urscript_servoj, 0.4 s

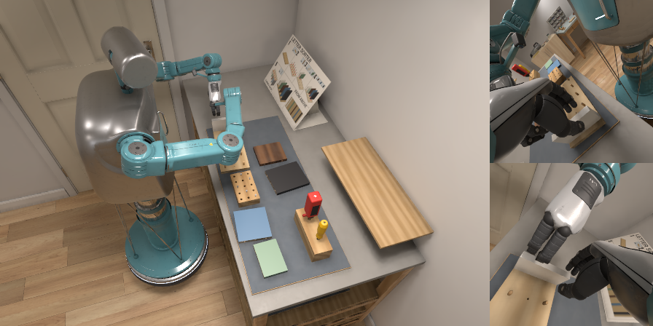R joints 83 -1 -86 79 70 -55 10, 454 167 138, 0 0 -100, 33 94 0, 30, tips 15 24 125, 21 70 126, 4 70 125. L joints 34 46 -21 116 88 -93 -48, 381 215 139, 0 0 -100, 6 100 0, 30, tips 15 -24 125, 22 -69 125, 4 -69 125. Torso joints 324. Base. Camera 210 -978 1219, 16 61 -78, 97 -25 0
servoj([1.4467, -0.0150, -1.5000, 1.3769, 1.2172, -0.9602, 0.1799]) # right
rq_move(174) # right
set_thumb([0.015, 0.024, 0.125]) # right
set_index([0.021, 0.070, 0.126]) # right
set_middle([0.004, 0.070, 0.125]) # right
servoj([0.5917, 0.8070, -0.3702, 2.0307, 1.5445, -1.6312, -0.8355]) # left
rq_move(175) # left
set_thumb([0.015, -0.024, 0.125]) # left
set_index([0.022, -0.069, 0.125]) # left
set_middle([0.004, -0.069, 0.125]) # left
set_torso([0.324])
set_base([0.000, 0.000, 0.0000])

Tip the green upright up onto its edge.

servoj([1.4448, -0.0130, -1.5004, 1.3779, 1.2162, -0.9581, 0.1793]) # right
rq_move(173) # right
set_middle([0.004, 0.070, 0.126]) # right
servoj([0.5925, 0.8052, -0.3726, 2.0322, 1.5418, -1.6312, -0.8329]) # left
set_middle([0.004, -0.070, 0.126]) # left
set_base([-0.022, -0.076, 0.0059])
